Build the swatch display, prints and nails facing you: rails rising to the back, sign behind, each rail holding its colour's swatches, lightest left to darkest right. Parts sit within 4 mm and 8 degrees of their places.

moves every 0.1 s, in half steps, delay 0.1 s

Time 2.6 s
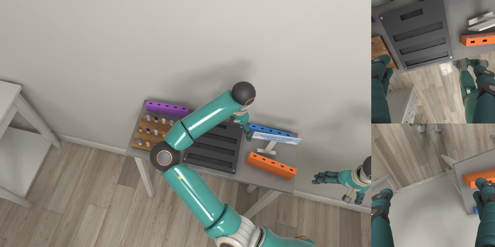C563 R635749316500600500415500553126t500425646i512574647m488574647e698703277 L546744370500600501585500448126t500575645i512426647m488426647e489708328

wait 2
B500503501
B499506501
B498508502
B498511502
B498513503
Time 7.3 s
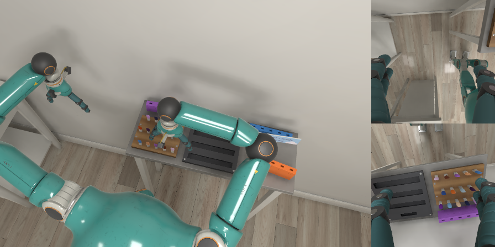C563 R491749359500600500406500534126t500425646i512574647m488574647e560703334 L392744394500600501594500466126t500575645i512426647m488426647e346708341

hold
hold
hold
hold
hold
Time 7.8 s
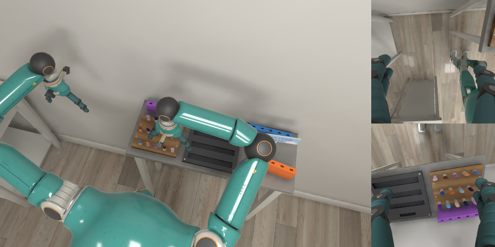C563 R490749359500600500406500534126t500425646i512574647m488574647e559703334 L392744394500600501594500466126t500575645i512426647m488426647e344708341

hold
hold
R513500500500504500500t500502500i500498500m500498500
R527500502500510500500t500511500i500489500m500489500
R542500503501516502500t500512500i500488500m500488500
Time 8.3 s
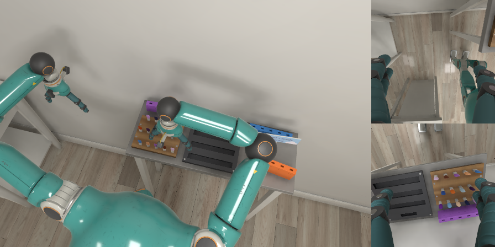C563 R492749359500600500407500536126t500427646i512572647m488572647e560703334 L391744394500600501594500466126t500575645i512426647m488426647e344708341

R554500504503520500500t500510499i500489499m500489499
R560498506503524500500t500507499i500490499m500490499
R562498505502524499500t500506500i500489500m500489500
R562500505500524500500t500506500i500488500m500488500
R562500505500524500500t500506500i500488500m500488500
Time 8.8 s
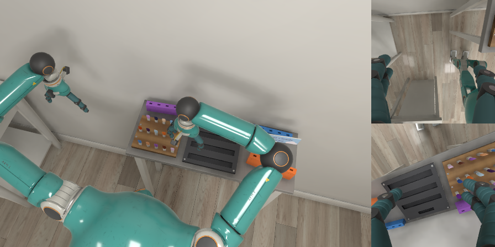C563 R507748360500600502416499554094t500442646i512553647m488553647e571704327 L391744394500600501594500466126t500575645i512426647m488426647e344708341

R562500505503524500500t500508500i500488500m500488500
R562498505503524500500t500508500i500488500m500488500e535498463
R562498505502524499500t500509500i500488500m500488500e533496462
R562500505502524499500t500509500i500488500m500488500
R562500505503524500500t500509500i500488500m500488500
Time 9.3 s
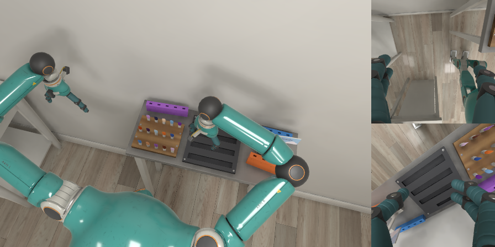C563 R524748362500600504430498571064t500454646i512535647m488535647e581705317 L391744394500600501594500466126t500575645i512426647m488426647e344708341

R563500507503524500500t500510500i500488500m500488500
R563498507502524499500t500512500i500488500m500488500
R560500506500524500500t500512500i500489500m500489500
R554500504501522502500t500512500i500495500m500495500
R548500503503518500500t500512500i500496500m500496500
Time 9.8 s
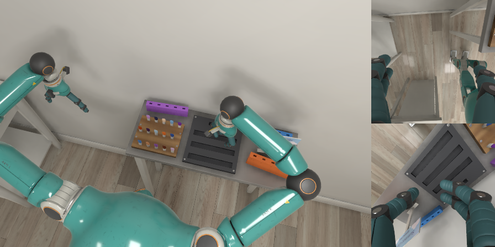C563 R540748363501600505447496585030t500470646i512518647m488518647e588706308 L391744394500600501594500466126t500575645i512426647m488426647e344708341

R545498506503516500500t500509500i500499500m500499500
R544500504501516502500t500506498i500493498m500493498
R542500503501518502500t500503500i500499500m500499500
R544498504500518500500t500506499i500496499m500496499e510498477
R544498504502516499500t500512496i500492497m500492497e508498481
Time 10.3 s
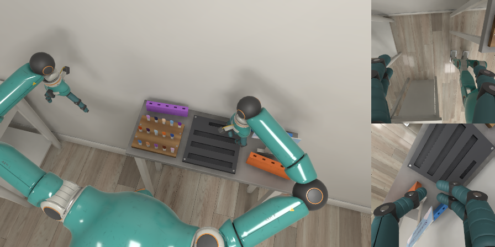C563 R552748364500600506462494592015t500482645i512513646m488513646e592708301 L391744394500600501594500466126t500575645i512426647m488426647e344708341

R541500504503516500500t500501500i500501500m500501500e507496482
R544500504501516502500i500504501m500504501e508500481
R544498504501516502500i500506502m500506502
R544502504501516502500t500498501
R544498504503518500500
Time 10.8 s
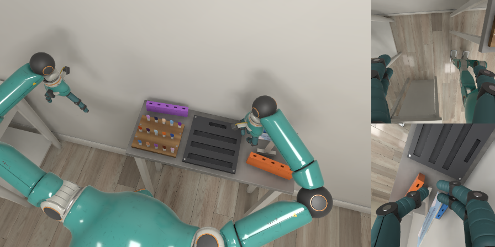C563 R564748366500600507476493597013t500484645i512514646m488514646e595708296 L391744394500600501594500466126t500575645i512426647m488426647e344708341

R542500503503518500500
R542500503500516500500
R544500504500516500500
R544500504501516502500
R544500504503516500500
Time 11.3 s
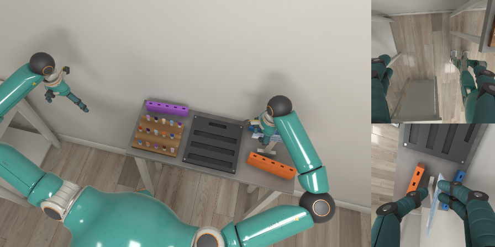C563 R574748367501600508490492599014t500484645i512515646m488515646e596708293 L391744394500600501594500466126t500575645i512426647m488426647e344708341

R544498504503518500500
R542500503501518502500
R542500503501516502500
R544500504500516500500
R539500505502516499500
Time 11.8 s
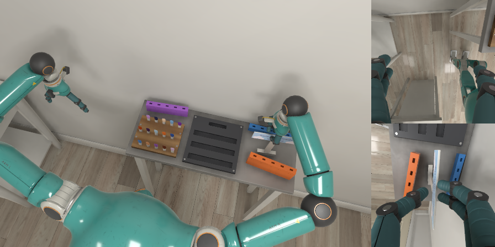C563 R587748368501599510508490599014t500484645i512515646m488515646e597709291 L391744394500600501594500466126t500575645i512426647m488426647e344708341

R530500502503512500500
R521500501501508502500
hold
R503500500
hold
